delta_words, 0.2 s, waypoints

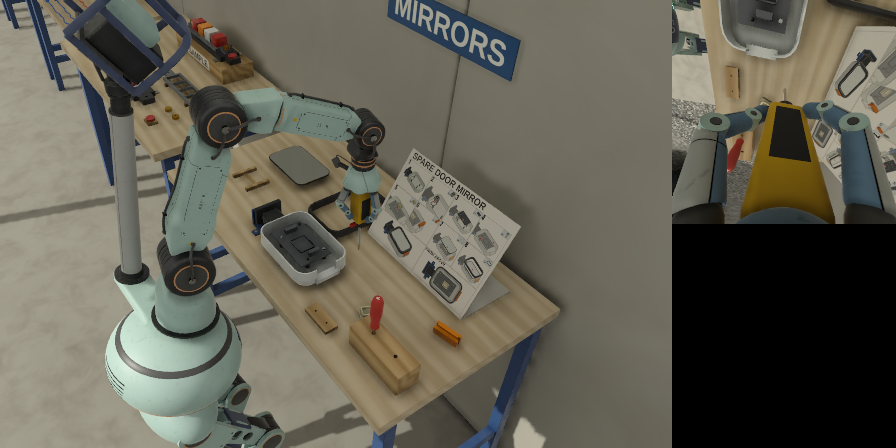R 86 981 1184, 0 100 -1, 96 0 27, 40, tips 0 -26 146, 28 16 146, -23 13 146. Base. Camera 1241, 2 65 76, 100 -2 0

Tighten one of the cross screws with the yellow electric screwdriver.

R left 44 down 4 away 40 tipaway 0 close 15t500534479i456473466m542480467 B500500500
